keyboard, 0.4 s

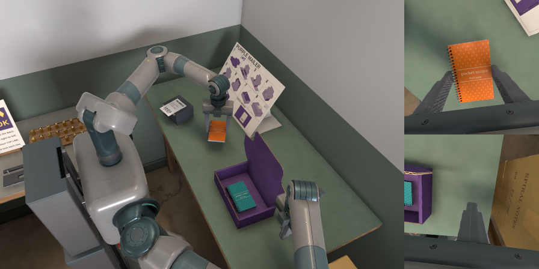R 266 973 436, 0 100 0, 35 0 -94, 0. L 63 1023 967, 0 100 0, 99 0 -12, 79. Base. Camera 1118, 0 74 68, 100 1 0

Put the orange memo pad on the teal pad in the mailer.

L> d17 r8 s92 q12 x11
